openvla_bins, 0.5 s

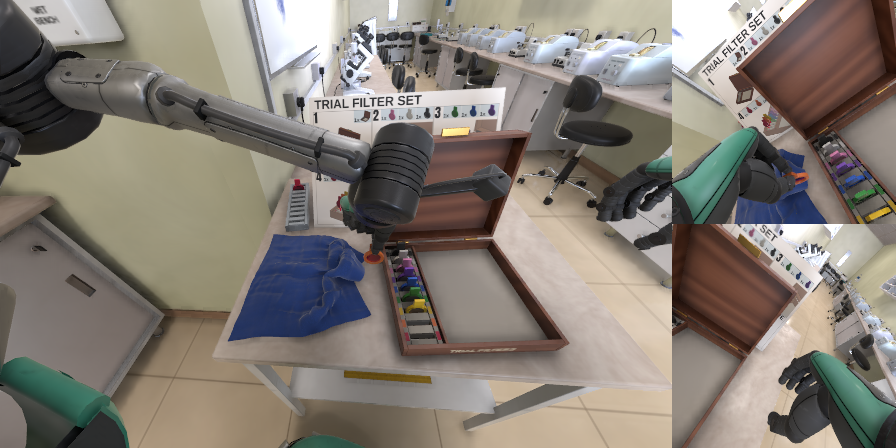R 418 3 321, 6 73 68, 4 -68 73, 40, tips 15 19 124, 21 74 125, 4 74 125, -12 75 122, -28 77 109. L 68 33 392, 5 74 67, 4 67 -74, 0, tips 15 -36 125, 17 -52 126, 6 -43 70, -10 -41 61, -22 -40 56. Base. Head 17 31. Camera 424, -6 -74 -67

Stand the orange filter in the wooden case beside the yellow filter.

128 128 128 128 128 128 107 128 128 128 128 128 128 128 128 128 128 128 128 128 128 128 175 171 85 127 130 128 0 128 128 128 128 128 128 128 128 128 128 128 128 128 128 128 128 128 128 128 128
